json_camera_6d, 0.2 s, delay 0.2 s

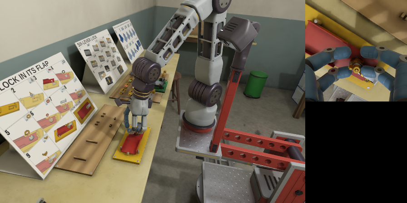R -80 113 806, -24 88 42, -38 -48 79, 13, tips 18 -14 131, 18 14 131, -18 15 131, -18 -15 131. Base. Camera 539, 8 -87 -49
{"arm": {"position": [-0.080, 0.113, 0.806], "rotation": [-0.896, -0.029, -0.443, -0.377, -0.479, 0.793], "gripper": 0.013, "thumb": [0.018, -0.014, 0.131], "index": [0.018, 0.014, 0.131], "middle": [-0.018, 0.015, 0.131], "ring": [-0.018, -0.015, 0.131]}, "base": [0.000, 0.000, 0.000]}

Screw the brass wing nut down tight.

{"arm": {"position": [-0.082, 0.111, 0.809], "rotation": [-0.952, -0.129, -0.276, -0.180, -0.496, 0.850], "gripper": 0.013, "thumb": [0.018, -0.014, 0.131], "index": [0.018, 0.014, 0.131], "middle": [-0.018, 0.012, 0.129], "ring": [-0.018, -0.011, 0.129]}, "base": [0.000, 0.000, 0.000]}
